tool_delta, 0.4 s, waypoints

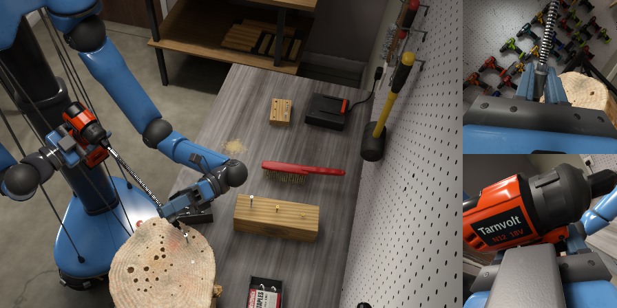R -367 805 696, 65 1 76, 64 54 -55, 65. L -183 902 491, -79 -15 -60, -45 81 38, 21. Base. Camera 1214, -1 80 60, 100 2 0

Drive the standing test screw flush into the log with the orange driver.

R511506500500499498499 L500494499503500491479 B500500500
